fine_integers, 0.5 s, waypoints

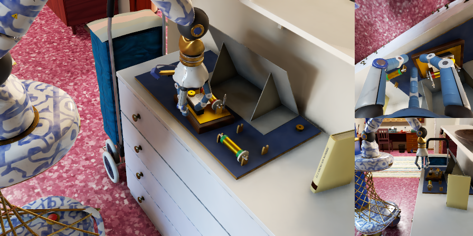R 525 24 112, 1 1 -100, 64 77 1, 29, tips 0 -22 146, 19 12 146, -19 11 147. Base. Camera 275 -779 801, 20 73 -66, 97 -24 3
52500,2402,11161,10648,29471,138,2881,0,-2241,14637,1929,1156,14630,-1915,1149,14659,0,0,0

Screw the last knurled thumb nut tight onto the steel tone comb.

52580,2351,11100,10657,29491,148,2898,0,-2207,14642,1868,1116,14571,-1871,1116,14668,7675,-5531,0
